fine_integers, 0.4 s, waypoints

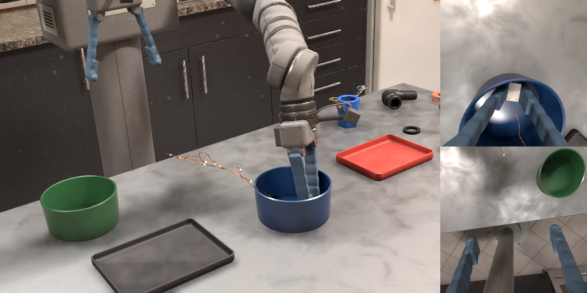R 391 -142 1051, 0 0 -100, 0 -100 0, 124. L 748 26 826, 25 -7 -97, 52 -83 20, 20. Camera 1473 -610 1380, -78 48 -41, 56 83 -7
39071,-14249,105134,-31405,39,7,12400,74783,2589,82594,28587,8479,3249,2023

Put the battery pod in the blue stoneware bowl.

39070,-14253,105129,-31404,41,9,12400,74783,2586,82615,28592,8477,3250,3238
